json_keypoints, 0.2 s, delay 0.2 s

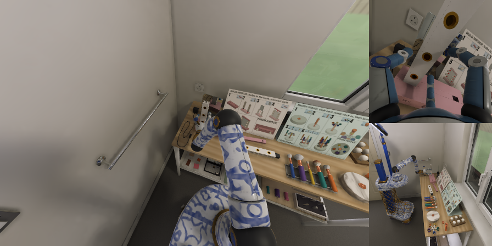R 634 271 151, 100 8 -3, 8 -100 1, 81, tips 0 -49 147, 42 24 147, -42 24 147. Base. Head 22 50. Camera 12 180 809, 60 24 -77, 38 -93 0
{"arm": {"points": [514.1, 260.6, 154.9, 629.4, 321.0, 150.8, 637.9, 220.4, 151.6], "thumb": [0.0, -48.7, 146.6], "index": [41.8, 24.3, 146.6], "middle": [-41.9, 24.2, 146.5]}, "base": [0.0, 0.0, 0.000], "head": [0.385, 0.871]}

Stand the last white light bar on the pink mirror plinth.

{"arm": {"points": [488.4, 202.1, 172.4, 597.7, 260.7, 131.4, 612.1, 162.2, 158.8], "thumb": [0.0, -49.8, 146.6], "index": [42.2, 24.4, 146.6], "middle": [-42.3, 24.4, 146.5]}, "base": [-0.1, 0.2, 0.000]}
